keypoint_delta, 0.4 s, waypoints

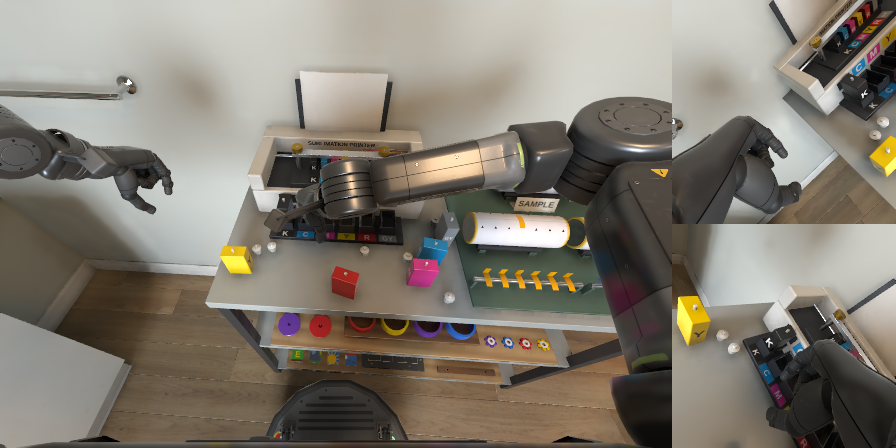R -46 449 346, 0 100 0, -48 0 88, 23, tips 15 21 125, 15 73 126, 7 44 74, -10 40 66, -21 39 60. L -340 373 362, 1 100 0, -27 0 -96, 21, tips 15 -22 124, 15 -72 126, 7 -44 74, -10 -40 66, -21 -39 59. Base. Head 0 50. Camera 565, 0 78 62, 100 0 0

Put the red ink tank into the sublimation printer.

R538495449480501492517500511t500500500i500500500m500500500r500500500l500500500 L500500500501500505499500496t500500500i500500500m500500500r500500500l500500500
